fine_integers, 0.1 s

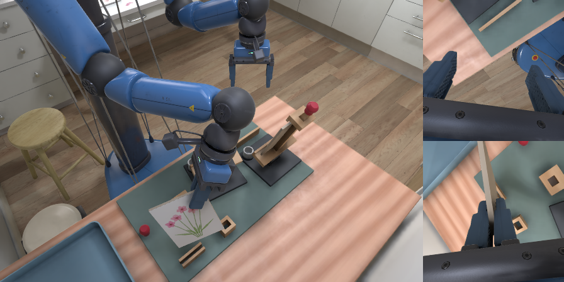R 561 -258 1016, -7 -44 -89, -74 62 -25, 10. L 455 142 1020, 11 -3 -99, -86 -50 -8, 94. Base. Camera 742 -450 1542, -37 51 -78, 81 59 0
56120,-25844,101585,11355,-26040,5658,966,45494,14199,101986,-26958,15531,-1747,9400,0,0,0

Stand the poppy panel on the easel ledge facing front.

55084,-25024,102077,8521,-28760,5310,20,45463,14210,102006,-26951,15526,-1758,9400,-1,1,-2
